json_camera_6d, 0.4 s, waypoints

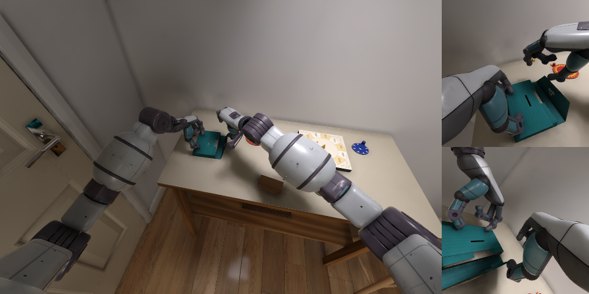R 22 -90 841, -11 26 96, -51 -84 17, 37, tips 24 18 143, 22 98 145, 8 55 93. L -94 -35 840, 42 66 62, -19 73 -65, 38, tips 22 -18 143, 22 -98 145, 8 -54 93. Base. Head 11 49. Camera 640, 0 -66 -75
{"right": {"position": [0.022, -0.090, 0.841], "rotation": [-0.852, 0.471, -0.228, -0.511, -0.842, 0.171], "gripper": 0.037, "thumb": [0.024, 0.018, 0.143], "index": [0.022, 0.098, 0.145], "middle": [0.008, 0.055, 0.093]}, "left": {"position": [-0.094, -0.035, 0.840], "rotation": [0.887, -0.158, -0.435, -0.191, 0.732, -0.654], "gripper": 0.038, "thumb": [0.022, -0.018, 0.143], "index": [0.022, -0.098, 0.145], "middle": [0.008, -0.054, 0.093]}, "base": [0.000, 0.000, 0.000], "head": [0.200, 0.850]}

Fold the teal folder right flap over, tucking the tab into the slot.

{"right": {"position": [0.039, -0.078, 0.833], "rotation": [-0.830, 0.451, -0.327, -0.514, -0.847, 0.136], "gripper": 0.038, "thumb": [0.024, 0.018, 0.144], "index": [0.022, 0.098, 0.145], "middle": [0.008, 0.055, 0.093]}, "left": {"position": [-0.094, -0.028, 0.847], "rotation": [0.888, -0.159, -0.432, -0.190, 0.728, -0.659], "gripper": 0.041, "thumb": [0.019, -0.016, 0.144], "index": [0.021, -0.101, 0.146], "middle": [0.008, -0.054, 0.094]}, "base": [0.000, 0.000, 0.000], "head": [0.200, 0.849]}
